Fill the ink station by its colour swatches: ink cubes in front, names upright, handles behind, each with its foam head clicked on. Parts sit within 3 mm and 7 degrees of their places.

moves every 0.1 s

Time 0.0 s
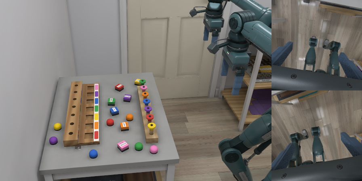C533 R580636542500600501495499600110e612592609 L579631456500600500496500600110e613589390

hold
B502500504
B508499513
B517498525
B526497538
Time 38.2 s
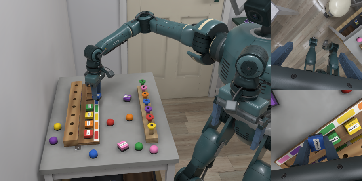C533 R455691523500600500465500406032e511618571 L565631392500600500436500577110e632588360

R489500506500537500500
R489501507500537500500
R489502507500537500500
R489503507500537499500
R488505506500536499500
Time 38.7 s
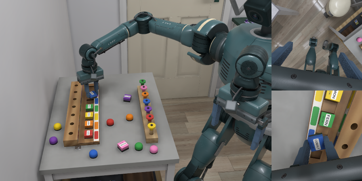C533 R450692527500600500416500445032e510618569 L565631392500600500436500577110e632588360

R489508505500534500500
R493511504500524500500
R496511503500512500500
R499507501500504500500
R500502500500501500500
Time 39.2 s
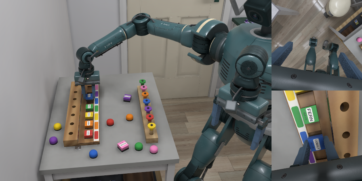C533 R446697529500600500401500487032e508619566 L565631392500600500436500577110e632588360

hold
hold
R501502500
R501505500e499498499
R501507500e498498499
R501508500e498500499
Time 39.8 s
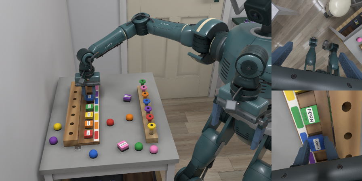C533 R446698529500600500401500487032e507619566 L565631392500600500436500577110e632588360

R500508500e498501498
R500506500
R500503500
hold
hold
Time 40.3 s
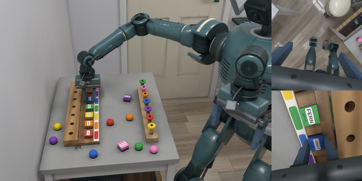C533 R446701529500600500401500487032e507619565 L565631392500600500436500577110e632588360

R500500500500500500511
hold
hold
hold
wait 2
R500493500500500500510
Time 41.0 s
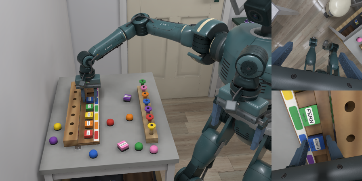C533 R446701529500600500401500487043e507619565 L565631392500600500436500577110e632588360

R502485501
R512480502500503500500
R525479505500506500500
R542483509500509499500
R554489511500511499500
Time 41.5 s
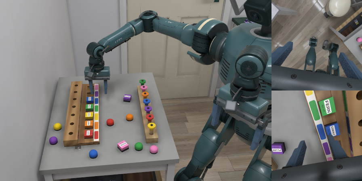C533 R457691531500600500400500495053e516619575 L565631392500600500436500577110e632588360

R559495511500512500500e544512534
R560499511500513499500e545513530
R555504510500512499500
R547509509501510499500
R530512506500507499500
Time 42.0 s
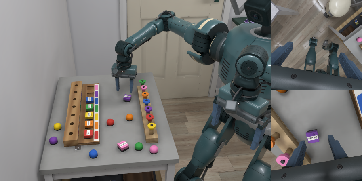C533 R489692537499600500402499519053e539624590 L565631392500600500436500577110e632588360

R514512503500503499500
R504508501
hold
R500500500
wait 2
R499503499
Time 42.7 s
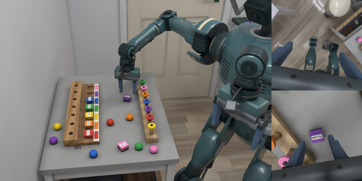C533 R491695537500600500402500520053e541624591 L565631392500600500436500577110e632588360

R498507498
R499514498
R500518499500500500491e495501498
R499515500e496502498
R499510500
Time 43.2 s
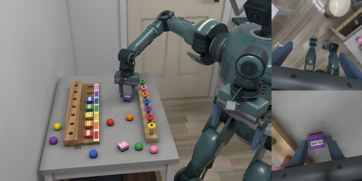C533 R490702537500600500402500520044e538624590 L565631392500600500436500577110e632589361

hold
hold
R500500500
R500500500500500500483
hold
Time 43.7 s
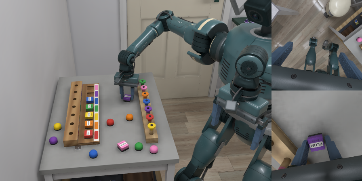C533 R490703537500600500402500520034e538624590 L565631392500600500436500577110e632588360

hold
hold
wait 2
R500493500500499500500
R497486501500496500500
R489483502500486500500
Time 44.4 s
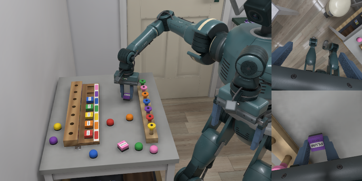C533 R490700537500600500401500517032e539624590 L565631392500600500436500577110e632588360

R479483503500475500500
R473486504500468500500
R471489505500465501500e485500492
R470492505499464501500e484501491
R470495505500464501500e484499491
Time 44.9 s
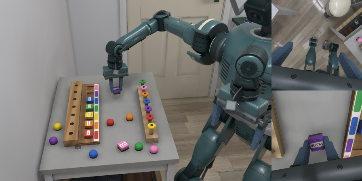C533 R477693539500600500406500466032e532623587 L565632392500600500436500577110e632589360

R470496504500464501500
R470497504500464501500
R470499505500464501500
R470499505500464501500
R470500504500464501500
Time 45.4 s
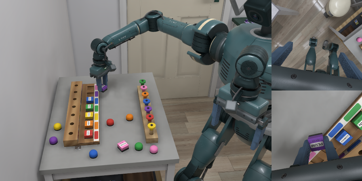C533 R459692542501600500454500411032e522620580 L565631392500600500436500577110e632589361

R470502504500464501500
R471505504500466501500
R474507504499469501500
R484509503500480501500
R493510502500490501500
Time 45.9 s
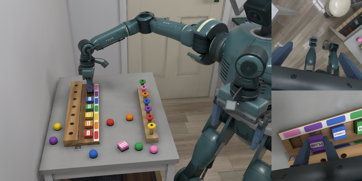C533 R445695544501600500509500400032e512619571 L565631392500600500436500577110e632589360

R497506501
hold
hold
hold
R501502499
R502505499
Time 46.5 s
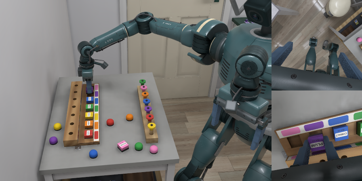C533 R444697544500600500513500401032e511619571 L565631392500600500436500577110e632589360

R502508500
R500509500
R500508500
R500507500
hold
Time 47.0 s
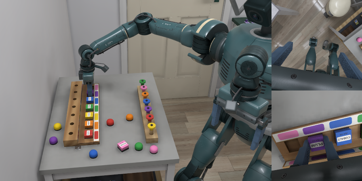C533 R445701544500600500513500401032e511620570 L565631392500600500436500577110e632589360

hold
hold
R500501500500500500511
R500500500
hold
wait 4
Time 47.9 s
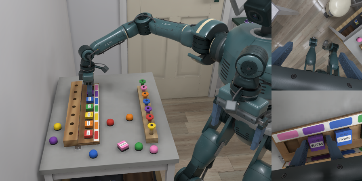C533 R445701544500600500513500401043e511620570 L565631392500600500436500577110e632589360

hold
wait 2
R500492500500500500510
R501484498500498500500
R506479489500492500500
R512477478500485500500
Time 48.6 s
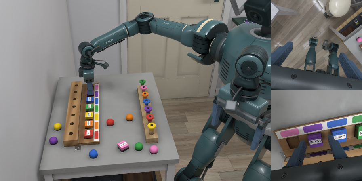C533 R446695542500600500518500402053e512619571 L565631392500600500436500577110e632589360

R518480464500475501500
R524484452500467501500
R527488446501464500500
R527492445500463500500e488493487 Le500500500
R528495444500462500500
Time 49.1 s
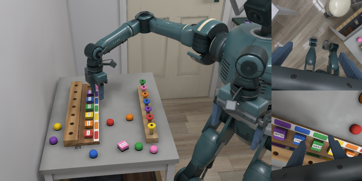C533 R459687516500600500571500429053e510618569 L565631392500600500436500577110e632588360

R527495446500463500500
R528498446500463499500
R527500445500463500500
R527501445500464500500
R527502445499464500500e482494462
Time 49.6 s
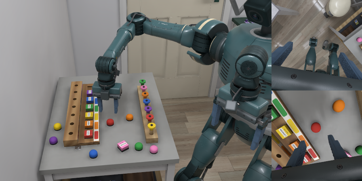C533 R474686486500600501600500493053e500615554 L565631392500600500436500577110e632589360

R527504444499463500500e483493458
R526507447500464500500
R524511452500467500500
R520514460500473500500
R512515474499483500500
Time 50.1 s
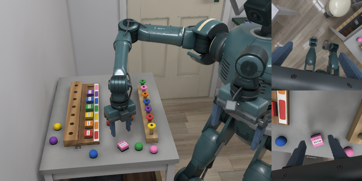C533 R487691458500600501584500554053e493614530 L565632392500600500436500577110e632588360

R505514488499492500500
R501508497
hold
hold
R499504500
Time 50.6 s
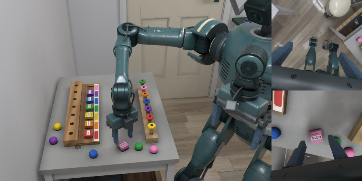C533 R489695455500600500580500560053e492616527 L565631392500600500436500577110e632588360

R499508499
R499514499
R499518500500500500491
R499516500
R500511500
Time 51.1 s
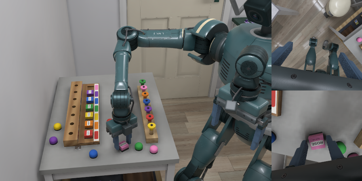C533 R488702455500600500580500560044e492619525 L565631392500600500436500577110e632588360

R500505500
hold
R500500500
R500500500500500500483
hold
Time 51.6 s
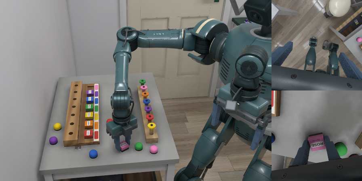C533 R488703455500600500580500560033e492620525 L565631392500600500436500577110e632588360

hold
hold
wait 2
R500493501
R499485504500502500500
R493480517500510500500e502488519 Le500500500
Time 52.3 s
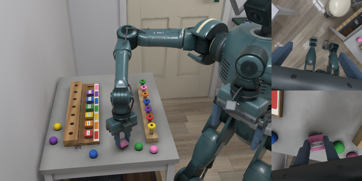C533 R488699456500600500582500557032e492618526 L565631392500600500436500577110e632588360

R486478531500518500500
R481481544500525499500
R479486551500529499500
R477489554500531500500
R476491555501532500500
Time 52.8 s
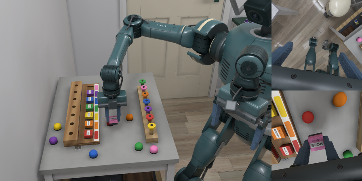C533 R476690482500600499600500509032e498615550 L565631392500600500436500577110e632589360

R476494555501532499500
R475496555500532499500
R475497556500532500500
R476498556501532500500
R476499555501532500500
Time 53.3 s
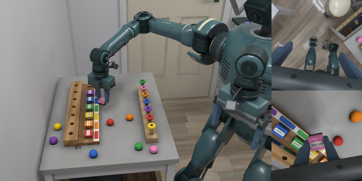C533 R463688513500600500586500449032e510618568 L565631392500600500436500577110e632589360

R476500555500532500500
R476502556500532500500
R475503555500532500500
R475505555501532500500
R476507553501531500500
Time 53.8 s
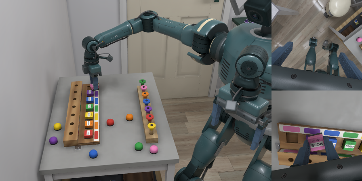C533 R450690544501600500541500409032e516619575 L565631392500600500436500577110e632589360

R479510547500527500500
R482513539500522500500
R488515525501514500500
R495514511501507501500
R499508502500502501500
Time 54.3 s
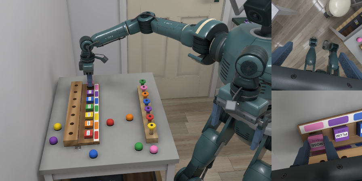C533 R443696559500600500512500401032e514620573 L565631392500600500436500577110e632588360

hold
hold
R500504500
R500508499500499500500
R500510499
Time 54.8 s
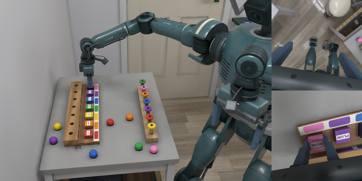C533 R443699559500600500513500401032e514620573 L565631392500600500436500577110e632588360

R500509500
R500505500
hold
hold
R500500500500500500511
hold
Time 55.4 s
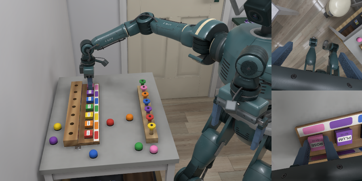C533 R443701559500600500513500401034e513620572 L565631392500600500436500577110e632588360

hold
hold
hold
hold
R500493500500500500510
R500485498500499500500
